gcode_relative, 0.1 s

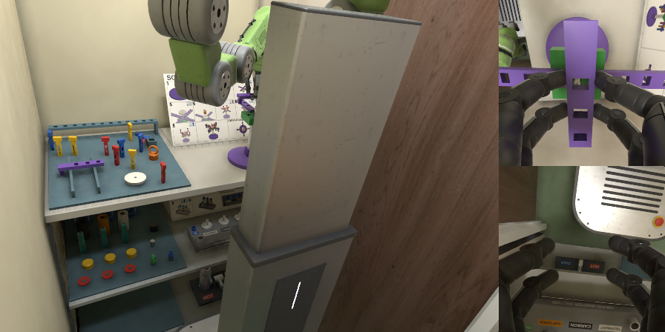R 215 -186 665, -21 0 -98, -17 99 3, 50, tips 18 -33 147, 18 33 147, -18 33 147, -18 -33 147. L 467 -194 1116, 3 1 -100, 100 -5 3, 20, tips 18 16 146, 18 -19 146, -18 -19 146, -18 17 146. Base. Camera -535 404 1469, 74 -46 -49, -46 -88 13

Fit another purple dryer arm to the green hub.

T1 G91 G1 X0.0 Y0.0 Z0.0 A0.0 B0.0 C0.0 S50.2
T2 G91 G1 X-3.3 Y-21.9 Z4.0 A0.0 B-0.2 C-0.2 S5.1
